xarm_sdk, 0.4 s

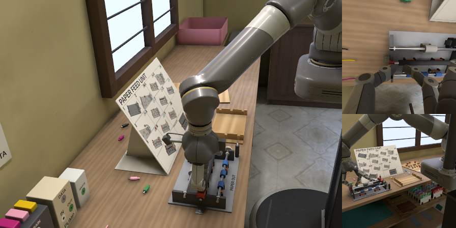R 371 565 80, 1 -9 -100, 10 -99 9, 16, tips 0 -19 174, 30 124 157, 0 20 178, -30 123 159. Base. Camera 147 1275 686, 35 -81 -46, -93 -37 -6
arm.set_servo_cartesian([371.4, 564.6, 80.4, 175.0, -0.2, 5.8])
arm.set_gripper_position(88)
arm.move_thumb(0.0, -18.9, 173.6)
arm.move_index(30.3, 124.2, 157.5)
arm.move_middle(0.0, 20.2, 178.1)
arm.move_ring(-30.3, 122.5, 159.0)
base.move(0.0, 0.0, 0.0)

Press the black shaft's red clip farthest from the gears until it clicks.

arm.set_servo_cartesian([371.7, 561.1, 63.6, 174.1, 0.0, 5.6])
arm.set_gripper_position(128)
arm.move_thumb(0.0, -26.4, 177.6)
arm.move_index(30.3, 124.4, 157.4)
arm.move_middle(0.0, 19.9, 178.0)
arm.move_ring(-30.3, 124.8, 156.8)
base.move(0.1, 0.0, 0.0)
